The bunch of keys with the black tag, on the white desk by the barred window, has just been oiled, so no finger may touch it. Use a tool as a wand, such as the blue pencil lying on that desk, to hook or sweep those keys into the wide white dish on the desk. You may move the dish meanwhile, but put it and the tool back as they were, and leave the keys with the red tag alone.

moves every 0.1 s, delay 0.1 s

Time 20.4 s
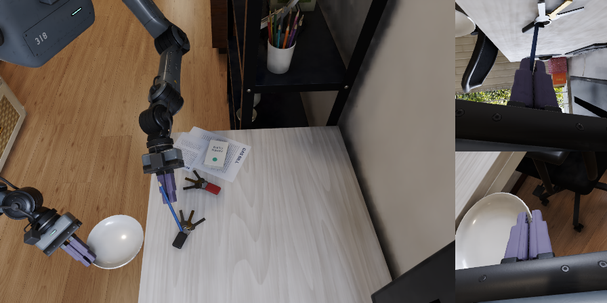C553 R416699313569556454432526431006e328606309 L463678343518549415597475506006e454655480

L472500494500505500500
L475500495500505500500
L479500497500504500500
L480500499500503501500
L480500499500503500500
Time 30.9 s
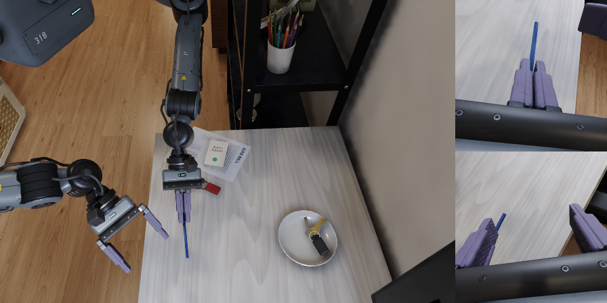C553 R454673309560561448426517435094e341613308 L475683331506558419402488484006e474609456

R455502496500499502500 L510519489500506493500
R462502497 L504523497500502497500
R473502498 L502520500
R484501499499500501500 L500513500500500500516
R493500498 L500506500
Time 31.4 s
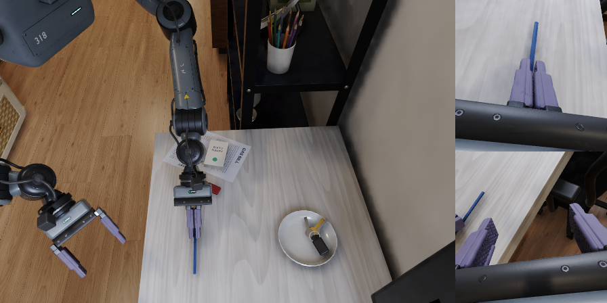C553 R432674307559562449427515434094e328590307 L480693326504557418400500495006e466616448

R498500500500500500500
R500501500
hold
L500500500
hold
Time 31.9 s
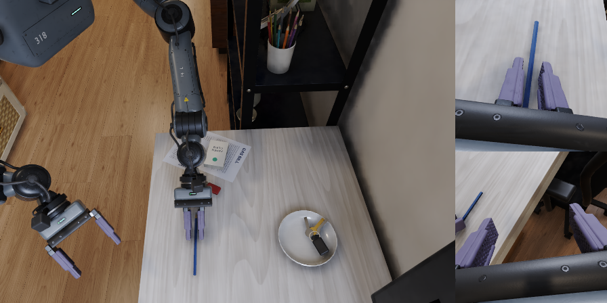C553 R430674307559562448427514433094e328589308 L480695326504557418400500495022e466617448

hold
L500492500
L500483501500500500540
L501473504500500500540
L500467509501500500540
L499463516502500500540
L499463521502500500540
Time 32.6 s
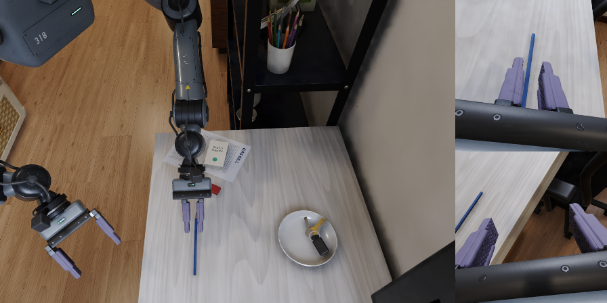C553 R430674307559562448427514433094e328589308 L480682329504558419400500495036e475605455

L499467520502500500540
L499474517502500500536
L499482511e508483512
L500489507e504489505
L499495503e502495504
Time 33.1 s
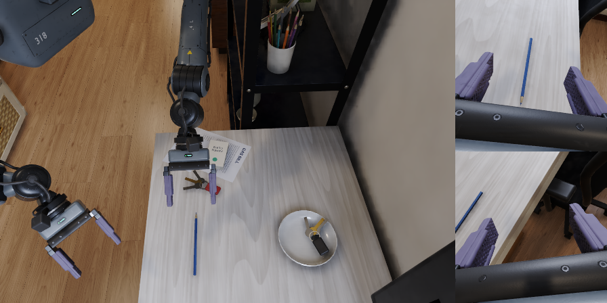C553 R430674307559562448427514433094e328589308 L480668338505560420400501494093e481595462

L500498501e501498502
Le500500500
hold
hold
hold
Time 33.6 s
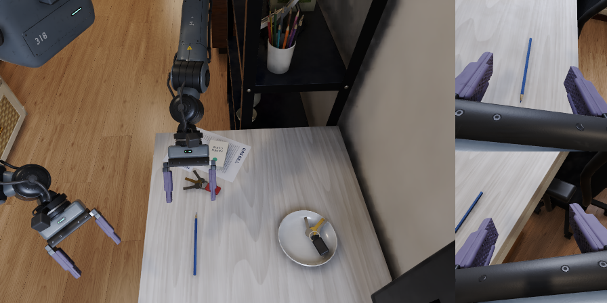C553 R430674307559562448427514433094e328589308 L480666338505560420400500494094e481594463

hold
hold
hold
hold
hold
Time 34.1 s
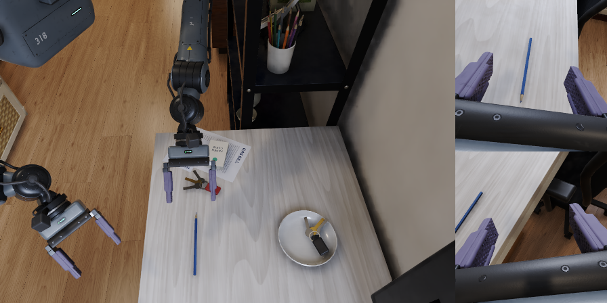C553 R430674307559562448427514433094e328589308 L480667338505560420400500494094e481594463

hold
hold
hold
hold
hold
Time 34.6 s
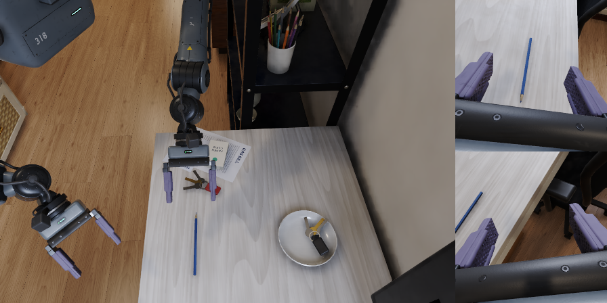C553 R430674307559562448427514433094e328589308 L480666338505560420400500494094e481594463

done
